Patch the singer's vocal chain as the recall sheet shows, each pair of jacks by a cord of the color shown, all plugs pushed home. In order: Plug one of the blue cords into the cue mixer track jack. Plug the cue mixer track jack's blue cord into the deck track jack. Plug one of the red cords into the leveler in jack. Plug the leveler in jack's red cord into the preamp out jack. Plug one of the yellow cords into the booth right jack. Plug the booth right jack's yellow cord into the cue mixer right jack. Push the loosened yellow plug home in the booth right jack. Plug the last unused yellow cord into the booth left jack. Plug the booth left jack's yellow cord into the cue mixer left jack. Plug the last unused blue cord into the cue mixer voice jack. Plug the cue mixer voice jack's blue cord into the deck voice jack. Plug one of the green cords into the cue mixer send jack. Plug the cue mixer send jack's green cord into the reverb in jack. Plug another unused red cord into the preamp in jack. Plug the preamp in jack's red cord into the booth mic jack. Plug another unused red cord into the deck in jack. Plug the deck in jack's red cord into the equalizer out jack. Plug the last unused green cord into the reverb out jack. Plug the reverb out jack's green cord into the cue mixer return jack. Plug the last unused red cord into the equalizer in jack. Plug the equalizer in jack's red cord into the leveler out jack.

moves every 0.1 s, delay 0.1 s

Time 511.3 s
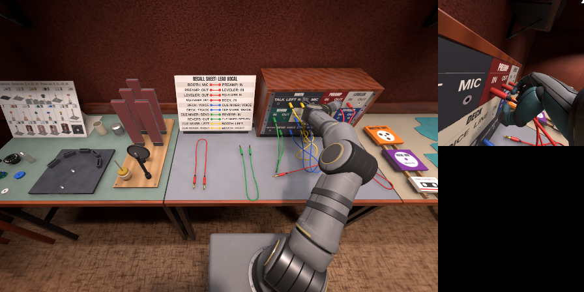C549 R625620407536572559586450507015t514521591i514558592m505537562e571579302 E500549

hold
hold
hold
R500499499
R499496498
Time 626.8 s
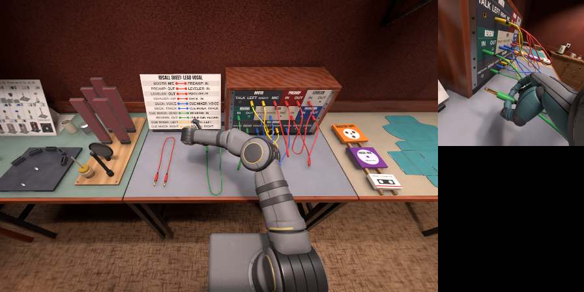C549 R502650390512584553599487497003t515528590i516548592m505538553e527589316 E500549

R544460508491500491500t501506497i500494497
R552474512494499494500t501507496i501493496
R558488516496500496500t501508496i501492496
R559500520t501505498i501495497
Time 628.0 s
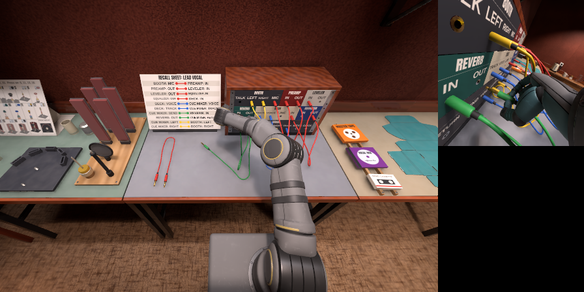C549 R538643403523588542597475499003t515528590i515548592m505538553e539587316 E500549

hold
hold
hold
hold
R501499501503498500500
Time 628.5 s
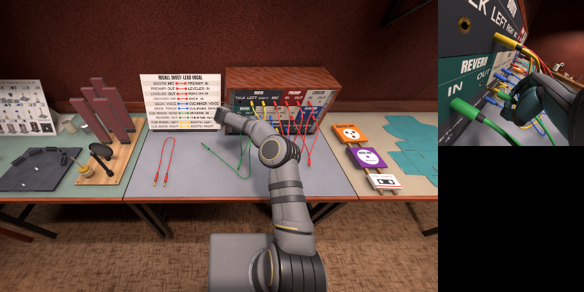C549 R538643405523588542597475499003t515528590i515548592m505538553e539588317 E500549

R501499501505496500500
R502499501507494500500
R501499501507494501500
R501500503
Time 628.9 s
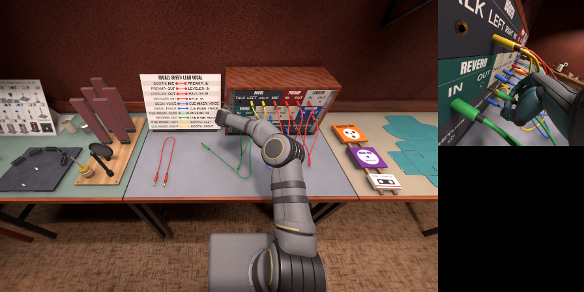C549 R538642405521585548597475502003t515528590i515548592m505538553e540587316 E500549

R501500506
R501500507
R501499508
R500499507t499505498
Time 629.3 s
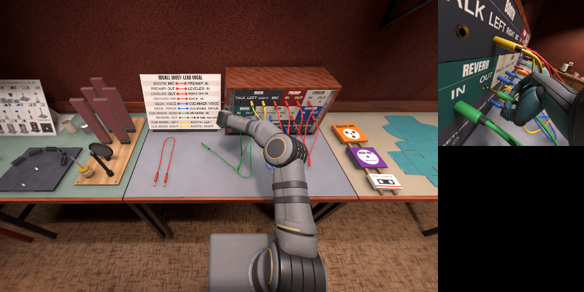C549 R538643407519584551597476504003t515528590i515548592m505538553e541586315 E500549

R500499506
hold
R501499502501500500500
R501499501503499500500
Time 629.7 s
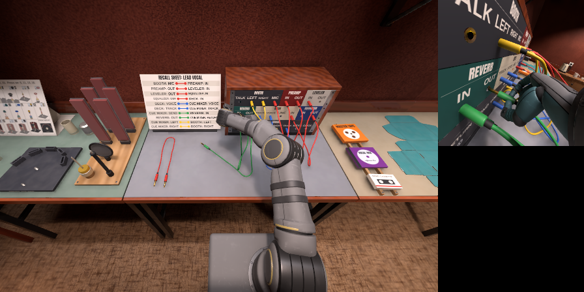C549 R538642409519584551597476504003t515528590i515548592m505538553e540588316 E500549

R500500500504499500500
R500500500506498500500e507498499
R500500499507498500500
R501500500507498500500
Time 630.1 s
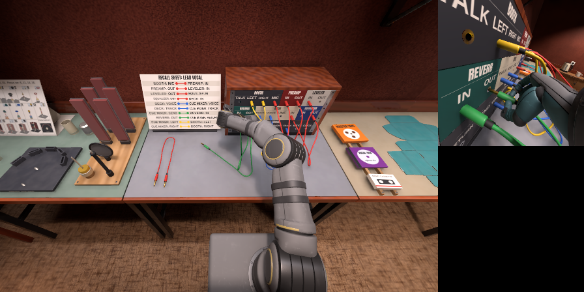C549 R538642409519582555597475504003t514528590i515548592m505538553e541587316 E500549

R501500500506498500500
R501500500504499500500
hold
hold
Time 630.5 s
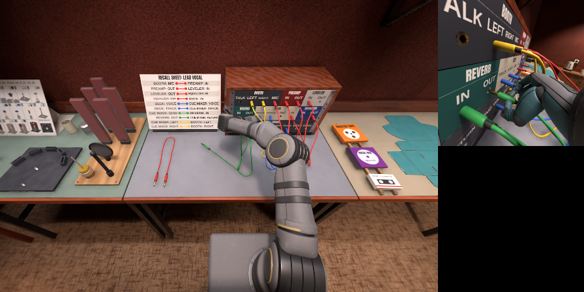C549 R538642410518578560597475504003t514528590i515548592m505538553e543586316 E500549

hold
Rt499506498i501494497
Rt500509496i502491495
R500499501t500510496i502490494
R500499502
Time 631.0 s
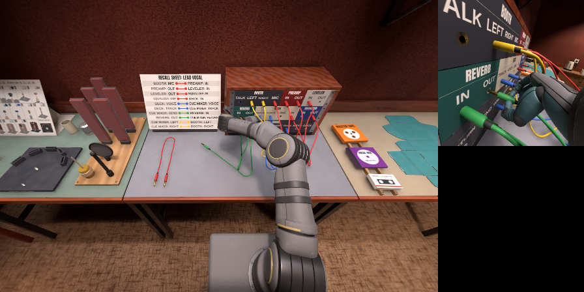C549 R538642410518578561597475504003t514528590i516548592m505538553e543586315 E500549

R500499505t501512494i502488492
R500500508t502514493i503486491
R500500512t502516491i504484489
R500500516t502518490i504482488
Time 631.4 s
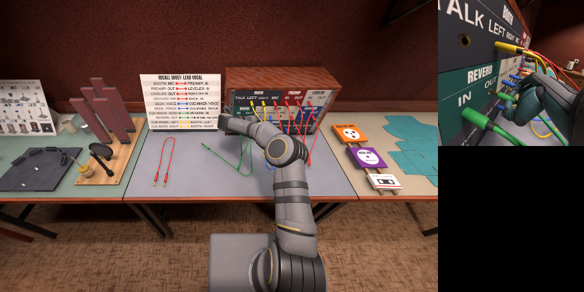C549 R538642411518578561597475504002t514529590i515548591m505538553e542587316 E500549

R500500518t503519489i504481486
R500500519t504520488i505480485
R501500519
R501500519i505480486
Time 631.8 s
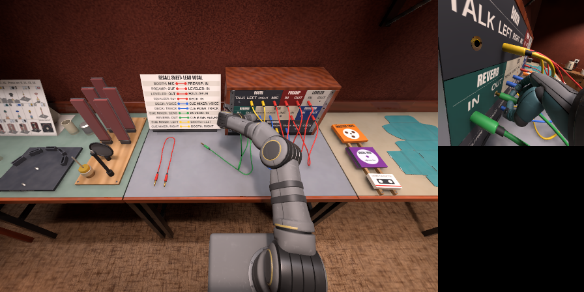C549 R538642415518578560597475503001t511529589i515548591m505538553e540591318 E500549

R501500515
R501499513
hold
R502500511
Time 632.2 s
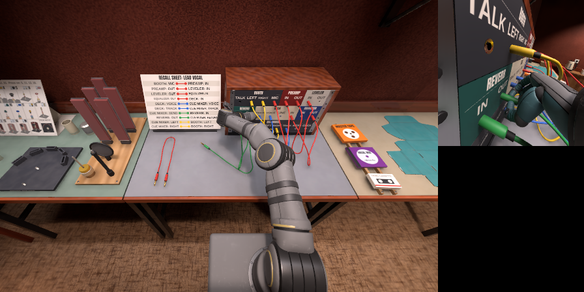C549 R538642418518578560597475503001t510530588i515548592m505538553e537594320 E500549

hold
hold
R502500507
R502500503
R502500500
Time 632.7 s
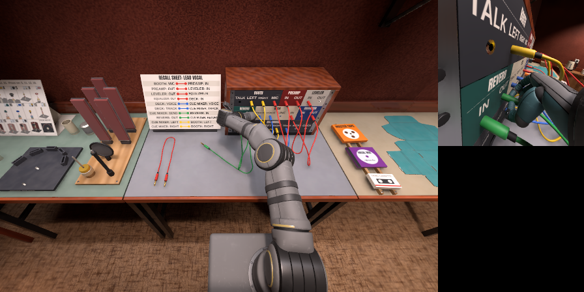C549 R538642418518577561597475503001t509530588i515548592m505538553e537594320 E500549

R502500499
R502500499
hold
R502500500
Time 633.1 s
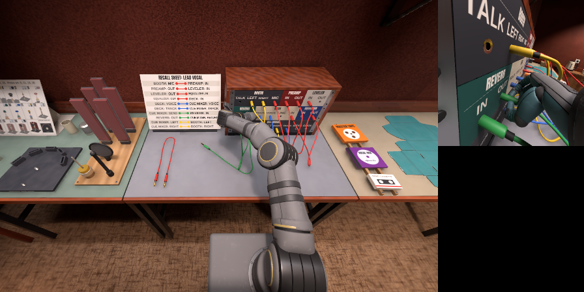C549 R538642416518577561597475503001t511529589i515548592m505538553e539592318 E500549

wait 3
Rt504515492i503484489
Rt501505498i501494497
Rt500499500i499500500
Rt500499500i500501500
Rt500499500i500502500
Rt500498500i500502500
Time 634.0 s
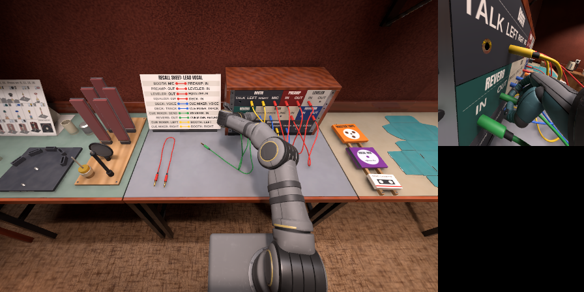C549 R538642416518577561597475504004t511528589i515549592m505538553e539592318 E500549

Rt500494501i499507499m500500501
Rt502491501i499509499m500499505
Ri499506499
Rt502498501m500500505
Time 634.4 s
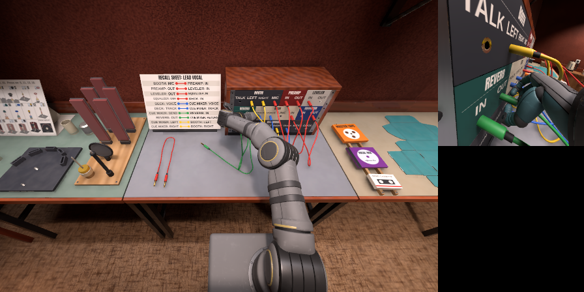C549 R538642416518578561597475504015t512520590i514557591m505537555e539592318 E500549

Rt502502501m500501504
Rm500501505
Rm500500504
Rm500500505
Rm500500505
R501499500m500500506
R500496498m500500506
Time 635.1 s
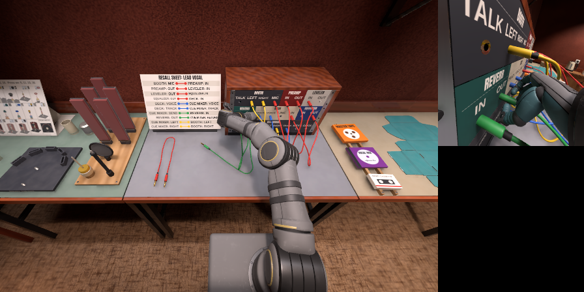C549 R538642416518578561597475504014t514521591i514558591m505537560e539592318 E500549

R499491493m499501507
R498485487
R496479475m500499500
R496474464m500500497
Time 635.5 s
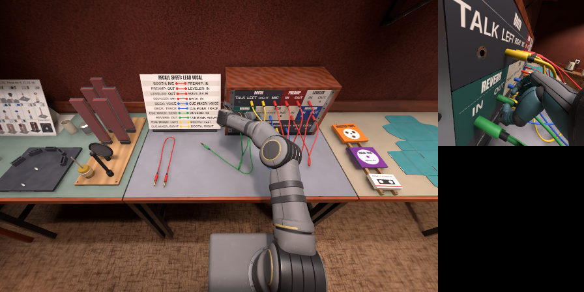C549 R538640414518578561597475504014t514521591i514558591m505537567e540589316 E500549

R497473452
R498472443m500500497
R500470439
R501470438e514454460
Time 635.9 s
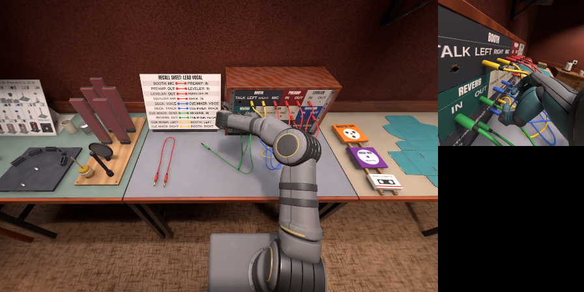C549 R536632401517577561597475504014t514521591i514558591m505537564e545575309 E500549

R501469439e510457457
R501469440
R501468441
R501468442
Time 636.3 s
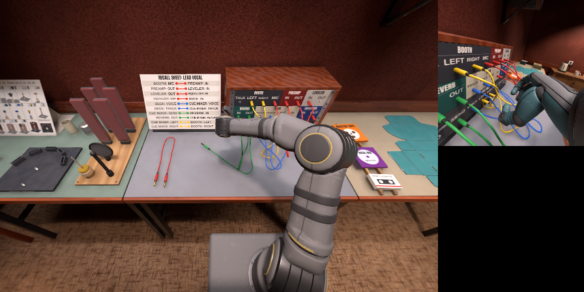C549 R536622381517577561597475504014t514521591i514558591m505536562e549560296 E500549

R501472448
R500477456
R500483468
R500488479
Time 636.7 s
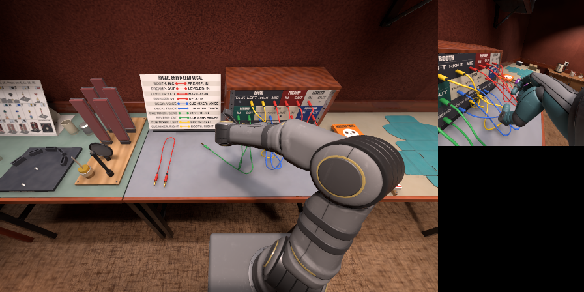C549 R536612364518577561597475504014t514521591i514558591m505536562e544548276 E500549

R500494488
R500497495
hold
hold
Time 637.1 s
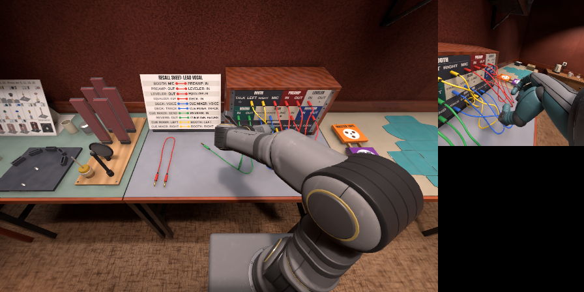C549 R536609358518577561597475504014t514521591i514558591m505536562e537545265 E500549

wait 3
R501500501
hold
hold
R501500501 B501500500
B510500500
B525501500
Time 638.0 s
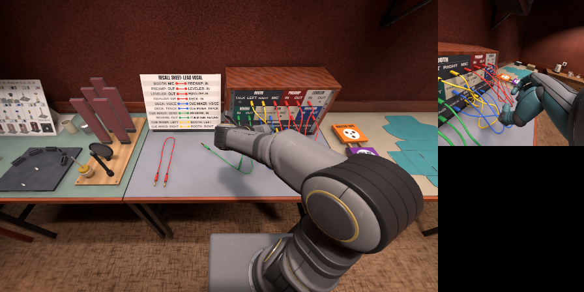C549 R536609358518578561597475504014t514521591i514558591m505536562e537545266 E500549

B539502500
B543502500
B535502500
B519501500
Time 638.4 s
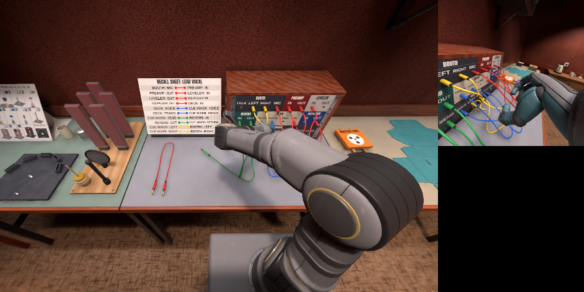C549 R536609358518578560597475504014t514521591i514558591m505536562e537545266 E500549

hold
hold
hold
hold
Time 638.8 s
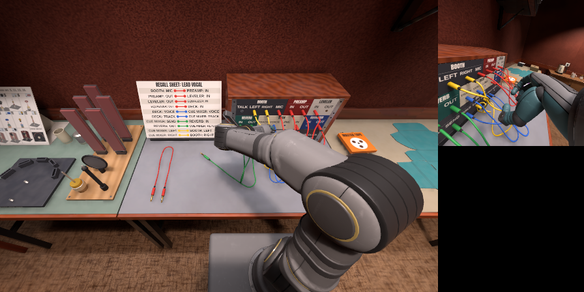C549 R536609358518578561597475504014t514521591i514558591m505536562e537545266 E500549

hold
hold
hold
R497504502500499500500
R491510503500497501500
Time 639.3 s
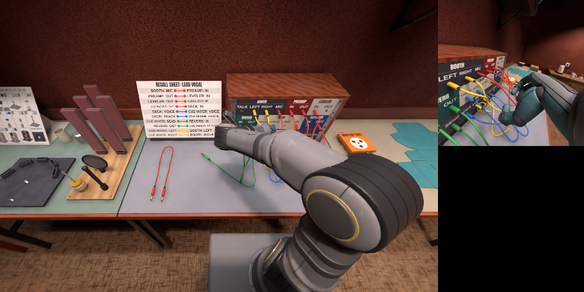C549 R536609358518578561597475504014t514521591i514558591m505536562e537545266 E500549

R482521506500494502500
R474530508500490503500
R467538511500486505500
R463542512500483506500
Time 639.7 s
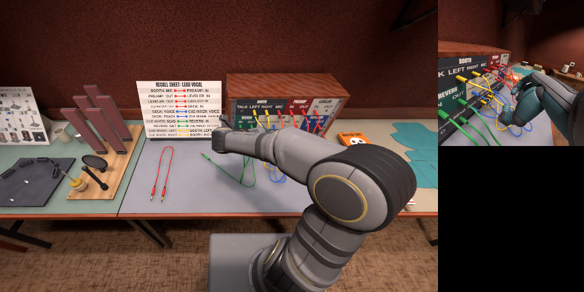C549 R531614359513578561597476509014t514521591i514558591m505536562e542547272 E500549

R462543512500480507500
R463542511499479507500
R465540511499479507500
R466539511498479507500
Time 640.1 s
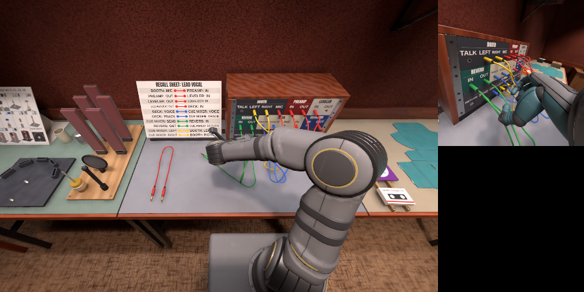C549 R519628363495578562594483528014t514521591i514558591m505536562e546552284 E500549

R466539511498479507500e508521530
R465540511497479507500e508524531
R464541511497479507500e507528532
R464544512497479507500
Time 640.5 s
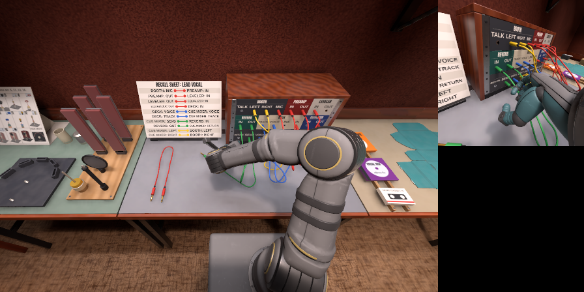C549 R507641367476578557586490550014t514521591i514558591m505536562e548558294 E500549

R464547514497481506500
R466548515497483505500
R473543514498488504500
R481534512499492502500
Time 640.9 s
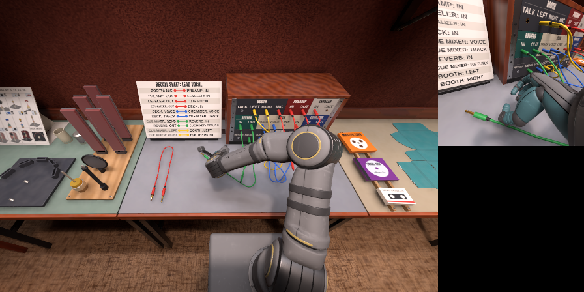C549 R494656370459578547573498568014t514521591i514558591m505536562e548569305 E500549

R489523508
R494515506
R497509504
R498505502
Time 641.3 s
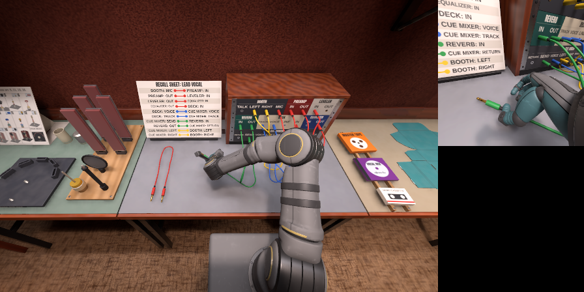C549 R489666373455578543569500573014t514521591i514558591m505536562e546577311 E500549

R499502501
hold
hold
R501500501
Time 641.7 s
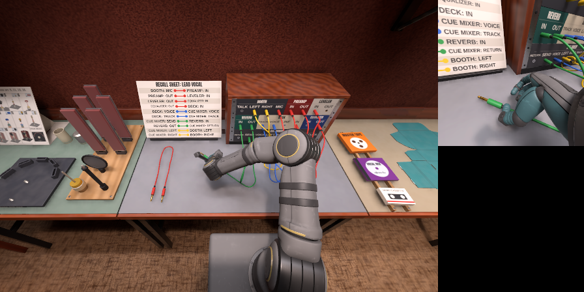C549 R488667374454578543569500573014t514521591i514558591m505536562e545578312 E500549

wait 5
R501499499
hold
hold
hold
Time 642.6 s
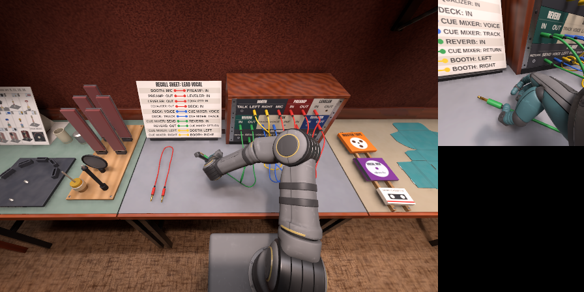C549 R488667374454578543569500573014t514521591i514558591m505536562e545578312 E500549

R500500500
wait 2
R499502502
R497504504
R493508508
R490512511500500501500
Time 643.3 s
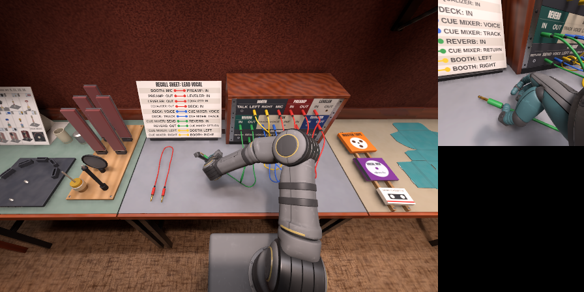C549 R487668374454578543569500573014t514521591i514558591m505536562e545579312 E500549

R489515511e493520510
R491517510
R494515506
R497513504
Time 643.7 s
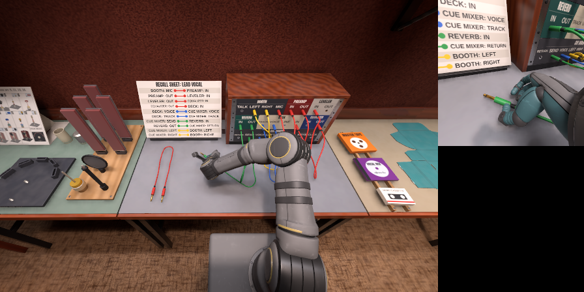C549 R484672378454578543569500573014t514521591i514558591m505536562e543585315 E500549

R499509502
R500506501
hold
hold
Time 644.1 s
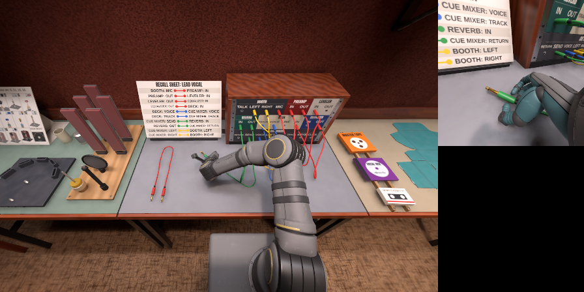C549 R483676379454577543569500573014t515521591i514558591m505536562e541588316 E500549

Rt499500500i500500501
hold
hold
Rt499505500i500496501
Rt500505500
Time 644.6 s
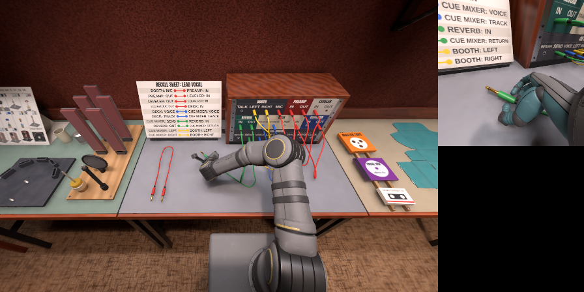C549 R483676379454577543569500573014t515521590i514558591m505536562e541588317 E500549

Ri500495500
Ri501495500
Ri501495500
Rt499502500i500495500
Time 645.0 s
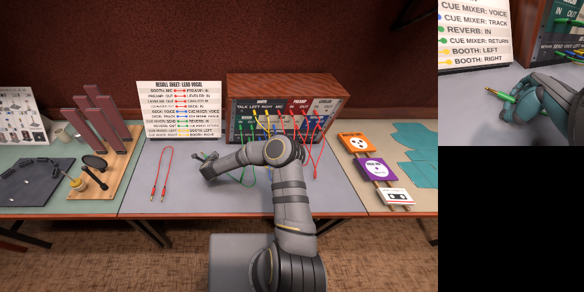C549 R483676379454577543569500573007t515526590i515553591m505536562e541588316 E500549

Rt499502500i500495500
Rt499503500i500495500
Rt500502499i501497499
Rt500507496i501493496m500500498
